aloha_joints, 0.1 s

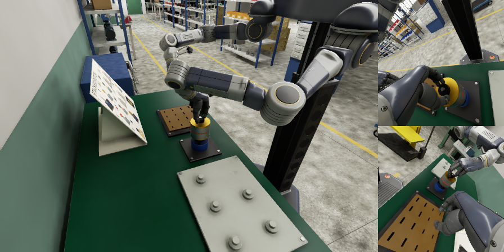R joints 58 81 -89 80 116 -76 -73, 480 -231 154, 0 0 -100, 0 100 0, 14, tips 15 27 124, 15 67 125, 6 43 74, -10 40 66, -21 39 59. L joints 10 73 -68 54 100 -104 -98, 480 19 150, 0 0 -100, 81 59 0, 31, tips 18 -24 124, 23 -69 125, 6 -70 125, -9 -40 57, -22 -40 52. Torso joints 605. Base. Camera 745 612 564, -28 -77 -58, -94 35 -1
[0.174, 1.269, -1.191, 0.939, 1.748, -1.810, -1.712, 0.32, 0.018, -0.024, 0.124, 0.023, -0.069, 0.125, 0.006, -0.070, 0.125, -0.009, -0.040, 0.057, -0.022, -0.040, 0.052, 1.013, 1.412, -1.558, 1.392, 2.027, -1.332, -1.273, 0.14, 0.015, 0.027, 0.124, 0.015, 0.067, 0.125, 0.006, 0.043, 0.074, -0.010, 0.040, 0.066, -0.021, 0.039, 0.059, 0.605, 0.000, 0.000, 0.000]

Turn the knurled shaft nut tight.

[0.302, 1.201, -1.171, 1.128, 1.702, -1.644, -1.380, 0.36, 0.017, -0.022, 0.124, 0.023, -0.072, 0.125, 0.006, -0.071, 0.125, -0.010, -0.041, 0.057, -0.021, -0.040, 0.052, 1.015, 1.412, -1.558, 1.397, 2.026, -1.331, -1.270, 0.14, 0.015, 0.027, 0.124, 0.015, 0.067, 0.125, 0.006, 0.044, 0.074, -0.010, 0.040, 0.066, -0.021, 0.040, 0.059, 0.605, 0.000, 0.000, 0.000]
